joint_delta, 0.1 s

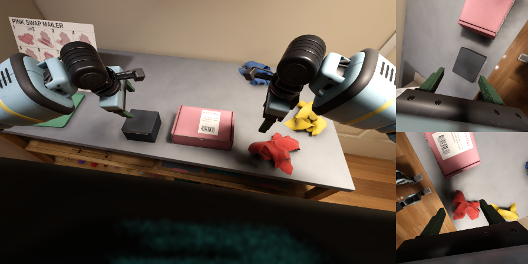R joints 82 33 -69 107 67 -100 -13, 472 -144 212, 17 0 -99, 97 -17 17, 80. L joints 66 56 -54 120 55 -88 -28, 476 284 207, 42 0 -91, -90 -15 -41, 80. Torso joints 499. Base. Head 8 55. Camera 109 9 613, 57 8 -82, 14 -99 0

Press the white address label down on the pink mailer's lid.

R502513505506507494496500 L500500500499500500500500 B500500500 E500500
